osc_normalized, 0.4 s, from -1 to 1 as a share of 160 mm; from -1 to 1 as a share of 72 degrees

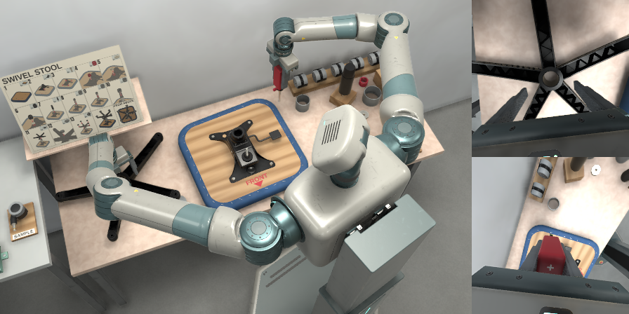R 614 -253 273, 1 2 -100, -100 5 -1, 42. L 712 418 91, 0 0 -100, 1 -100 0, 122. Base. Camera -286 512 1784, 42 -26 -87, -58 -82 -4

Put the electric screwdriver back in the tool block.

[-0.145, -0.528, 0.232, -0.001, -0.002, -0.028, 0.50, 0.000, -0.002, 0.001, 0.000, 0.000, 0.000, -0.91, 0.000, 0.000, 0.000]
